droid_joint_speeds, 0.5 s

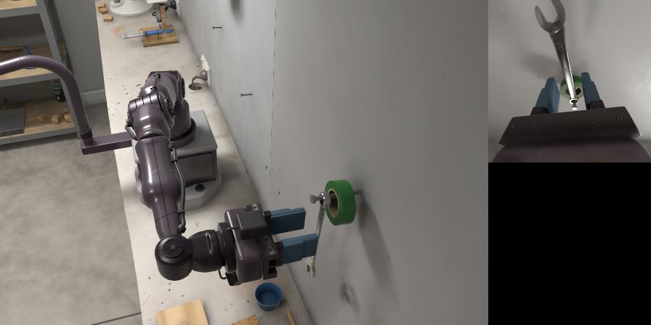R joints 13 62 18 41 74 89 79, 578 118 400, 4 100 0, -100 4 0, 40. Camera 972 -75 909, -73 20 -66, 27 96 -1

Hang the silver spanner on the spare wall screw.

[0.19, 0.14, -0.01, -0.29, -0.04, 0.27, 0.13, 0.58]
